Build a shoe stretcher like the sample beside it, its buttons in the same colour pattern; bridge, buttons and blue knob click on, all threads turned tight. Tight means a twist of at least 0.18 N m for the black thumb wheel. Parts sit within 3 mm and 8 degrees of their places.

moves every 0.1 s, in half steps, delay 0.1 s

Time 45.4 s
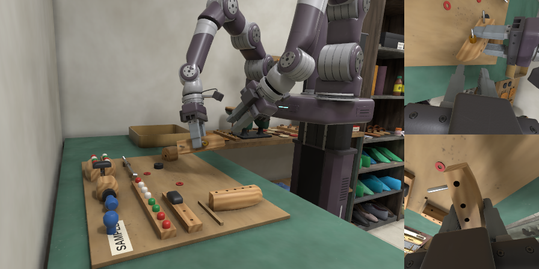C511 R500550444517594471539521590038e516438488 L522531434446571545469434568024e575427427

R506518520542570500500
R506518520541572504500
R506524520537568506500
R516558524524544504500
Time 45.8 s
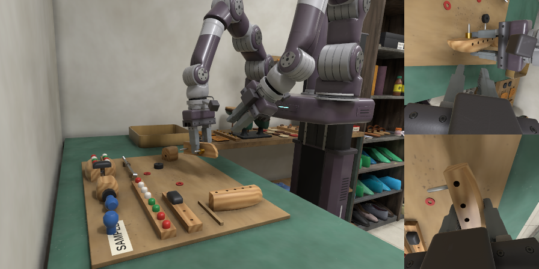C511 R501554447510599492575498566038e519440482 L522531434446571545469434568024e575427427

R523590528510518504500
R518572521
R507534510500502500500
R501510504
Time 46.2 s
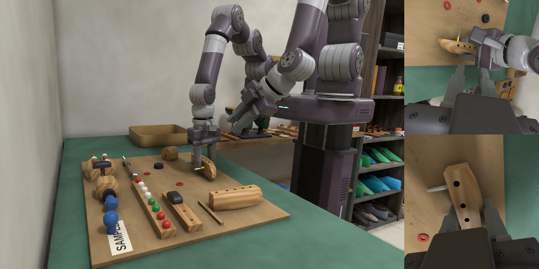C511 R504569452506600504590492544038e519450476 L522531434446571545469434568024e575427427

R500504503
hold
hold
R501502504501500501510
